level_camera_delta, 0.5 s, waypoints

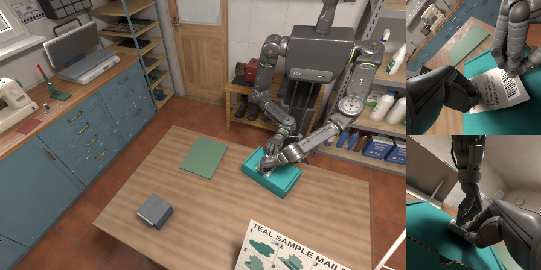R 281 876 673, -35 75 -56, -59 -64 -49, 0, tips 14 31 104, 18 39 105, 4 41 105, -11 39 102, -23 40 92. L 237 896 607, 4 100 -2, 92 -5 -38, 0, tips 10 -35 102, 19 -39 104, 3 -40 104, -10 -42 102, -23 -44 92. Base. Camera 1832, -6 71 70, 100 9 0

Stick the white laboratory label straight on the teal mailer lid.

R499501499500500500500t500510497i499495497m500497499r501498499l500500500 L513506513500500500500t501499500i501498501m499500501l500500500 B500500500
